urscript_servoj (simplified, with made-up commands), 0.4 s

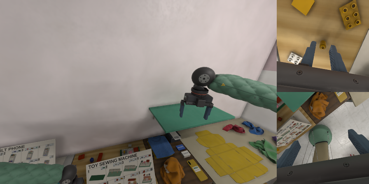R joints 94 52 -74 124 -77 105 -107, 610 -198 581, 0 0 -100, 0 -100 0, 110. L joints 64 82 -115 124 52 -53 75, 408 476 33, 0 0 -100, 32 -95 0, 31. Torso joints 854. Base. Camera 152 18 873, 92 16 -35, 17 -99 0
right: servoj([1.6405, 0.9145, -1.2867, 2.1565, -1.3473, 1.8265, -1.8651])
right: rq_move(0)
left: servoj([1.1241, 1.4360, -2.0066, 2.1666, 0.9141, -0.9206, 1.3061])
left: rq_move(182)
set_torso([0.854])
set_base([0.000, 0.000, 0.0000])

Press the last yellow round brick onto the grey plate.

right: servoj([1.6406, 0.9150, -1.2865, 2.1575, -1.3470, 1.8264, -1.8647])
left: servoj([1.1068, 1.4191, -2.0091, 2.1492, 0.8985, -0.9046, 1.3206])
set_base([0.000, 0.000, 0.0001])
